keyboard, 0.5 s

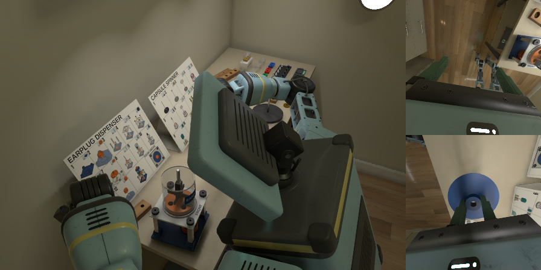R 72 840 1027, 1 100 0, -95 1 31, 32. L -199 692 416, 0 100 1, 42 -1 91, 110. Base. Camera 1048, 0 63 78, 100 -1 0

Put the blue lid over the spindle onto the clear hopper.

R> a23 r50 s105 x9
